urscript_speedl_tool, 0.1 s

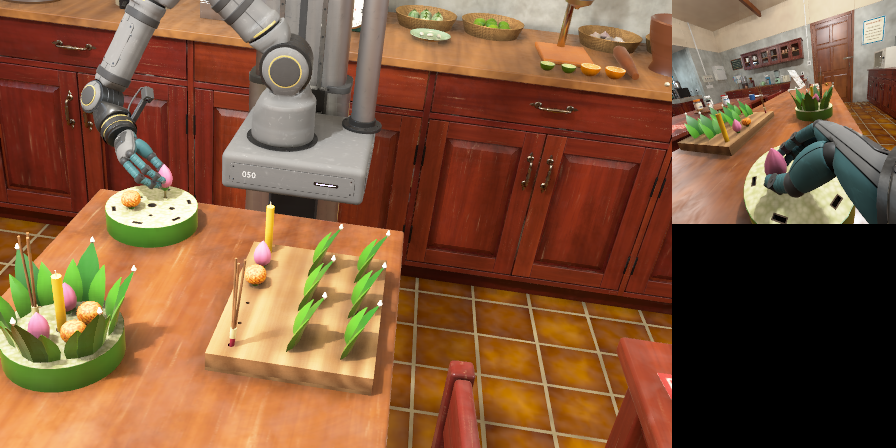R -261 597 1169, 81 55 -20, -18 -10 -98, 21, tips 12 21 105, 17 55 106, 4 55 105. Camera 678, 5 49 87, 100 -9 0

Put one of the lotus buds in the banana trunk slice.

speedl(in_tool([-0.034, -0.007, 0.022, 0.00, 0.00, 0.00]), a=5)
rq_move(235)
set_thumb([0.000, 0.000, 0.000])
set_index([0.000, 0.000, 0.000])
set_middle([0.000, 0.000, 0.000])
